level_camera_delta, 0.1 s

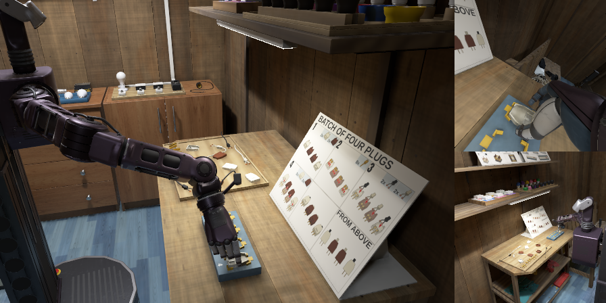R 7 538 602, 24 97 6, 22 0 -97, 28, tips 13 11 105, 13 67 105, 5 37 62, -8 34 55, -18 33 49. Base. Camera 587, -1 42 91, 100 2 0

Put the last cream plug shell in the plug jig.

R500494500500500500501t500500500i500500500m500500501r500501500l500500500 B500500500
